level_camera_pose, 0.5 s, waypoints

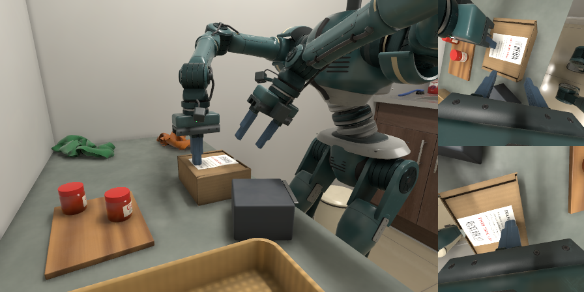R -60 229 637, -1 100 0, -92 -1 -40, 0. L 76 169 618, -52 85 8, 79 45 42, 59. Base. Camera 313, 0 29 96, 100 1 0
R485557409499600500408499460000 L519542404448585508579545542059 B500500500

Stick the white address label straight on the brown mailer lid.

R485560409499600500408500460000 L525531382462592511579526555080
